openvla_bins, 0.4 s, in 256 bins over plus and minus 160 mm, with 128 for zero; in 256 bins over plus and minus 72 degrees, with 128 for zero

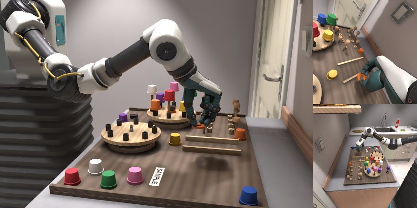R 110 42 792, 0 96 26, 90 -11 42, 14, tips 15 32 124, 23 60 125, 6 63 125, -10 43 56, -22 42 51. Base. Camera 350, 0 -96 -26

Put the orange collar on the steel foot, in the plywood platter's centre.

127 127 129 128 128 128 0 128 128 128 128 128 128 128 128 128 128 128 128 128 128 128 117 206 114
